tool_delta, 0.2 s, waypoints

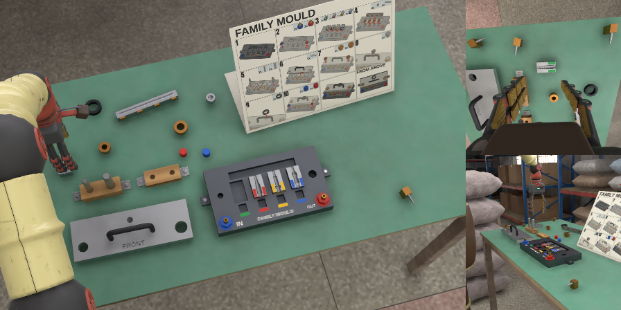R -392 1320 601, 1 100 0, -22 0 98, 78. Base. Camera 1433, 1 91 41, 100 -1 0

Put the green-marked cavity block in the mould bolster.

R524508534500501501500 B500500500
